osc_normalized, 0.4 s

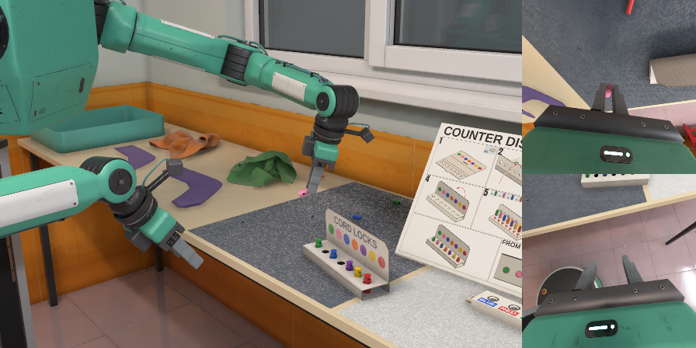R 444 -190 114, 42 46 -78, 74 -68 0, 49. L 618 196 121, -27 11 -96, 19 -97 -16, 13. Camera 767 -1111 552, -19 94 -29, 98 19 -2

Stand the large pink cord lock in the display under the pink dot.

[0.000, 0.001, 0.000, 0.000, 0.000, 0.000, 0.10, 0.040, -0.413, 0.179, 0.327, -0.735, 0.175, 0.83]
